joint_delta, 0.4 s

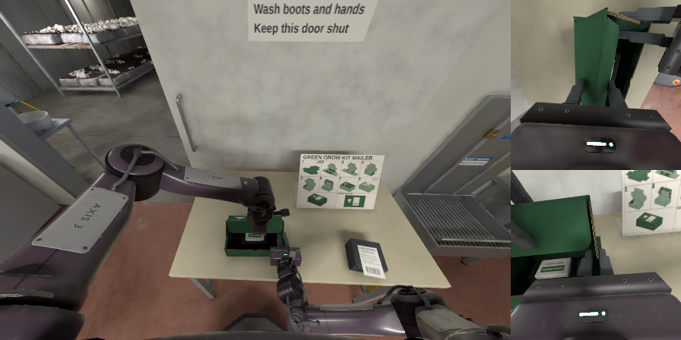R joints 21 29 -101 85 78 -32 42, 449 -113 115, 96 -2 -30, -2 -100 -1, 13. L joints 86 5 -117 88 -61 -19 83, 475 -15 169, 27 1 -96, -96 0 -27, 43. Torso joints 905. Base. Head 0 45. Camera 137 -1 819, 71 0 -71, 0 -100 0

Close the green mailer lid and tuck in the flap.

R500499500499501501498503 L501500500500499501500498 B500500500 E500500
